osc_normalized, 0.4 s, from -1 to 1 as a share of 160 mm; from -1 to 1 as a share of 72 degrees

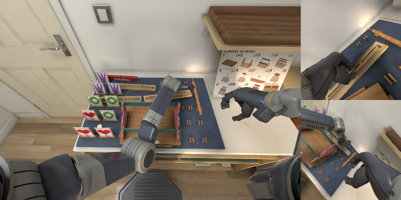R 339 -291 280, -1 0 -100, 96 29 -1, 36, tips 15 22 124, 24 72 125, 6 72 125, -10 40 66, -21 39 60. L 589 -111 66, 0 0 -100, -100 8 0, 6, tips 16 -34 124, 20 -58 126, 3 -54 125, -12 -50 121, -27 -51 109. Base. Head 0 54. Camera 106 -2 682, 58 0 -81, 0 -100 0

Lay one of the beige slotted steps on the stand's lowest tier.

[0.000, 0.000, 0.000, 0.000, 0.000, 0.000, 0.26, 0.000, 0.000, 0.000, 0.000, 0.000, 0.000, 0.000, 0.000, 0.000, 0.000, 0.000, 0.000, 0.000, 0.000, 0.000, -0.037, 0.018, 0.068, 0.000, 0.000, 0.000, 1.00, -0.010, 0.001, 0.000, 0.000, 0.000, 0.000, 0.000, 0.000, 0.000, -0.006, -0.011, 0.002, 0.000, 0.000, 0.000, 0.000, 0.000, 0.000, 0.000, 0.000]
